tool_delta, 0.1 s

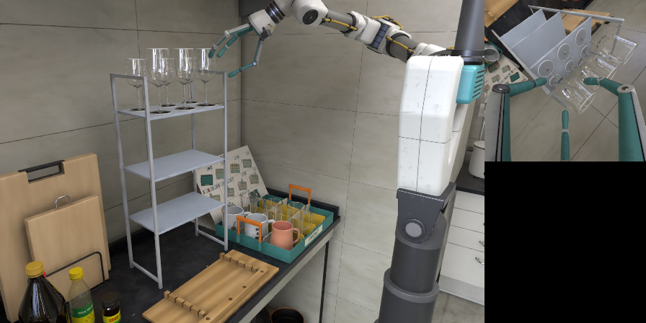R -67 44 1175, -75 64 18, -62 -77 15, 88, tips 0 -51 199, 43 25 199, -44 25 199. Base. Camera 746, 0 31 95, 100 -1 0

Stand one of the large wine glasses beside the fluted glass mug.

R498510519499500500501t500500500i500500500m500500500 B500500500
